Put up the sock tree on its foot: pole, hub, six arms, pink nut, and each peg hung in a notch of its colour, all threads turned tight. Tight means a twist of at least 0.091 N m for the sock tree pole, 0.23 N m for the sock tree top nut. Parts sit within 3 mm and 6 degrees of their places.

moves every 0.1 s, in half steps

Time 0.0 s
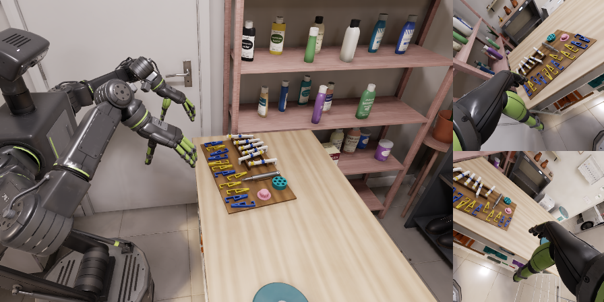C536 R467618402500600500599500511096t515488623i521606624m504606625r487607622l472604602e421600333 L458637491500600499401500489096t515512623i521394624m504394625r487393622l472396602e403614556

R498498500 L498498500
R498494500 L498494500
R498484500e500486500 L498484500e500486500
R498468500e500470500 L498468500e500470500
R498456500e500460500 L498456500e502460500
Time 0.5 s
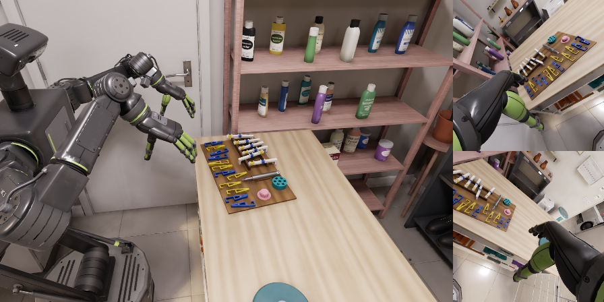C536 R467613402499600500599501511096t515488623i521606624m504606625r487607622l472604602e421596333 L458632491500600499401500489096t515512623i521394624m504394625r487393622l472396602e403610556

R496448499e500456502 L498448500e502456498
R496452499e500458502 L498452498e502458498
R498458500e502462502 L498458498e502462500
R498458500e502460502 L498458500e500460500
R498456500e500458500 L498458500e500458500
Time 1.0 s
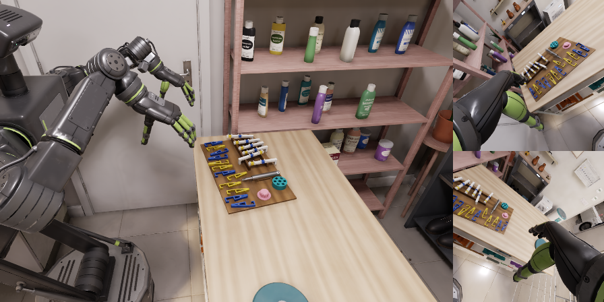C536 R467600402499600500599501511096t515488623i521606624m504606625r487607622l472604602e421585333 L458619491500600499401500489096t515512623i521394624m504394625r487393622l472396602e403599555

R498460500e500460500 L496460501e500462500
R498460500e500462500 L496460501e500462500
R496460501e500464500 L498460500e500462500
R496464501e500466500 L498464500e500466500
R498464500e502466500 L498466498e502468500
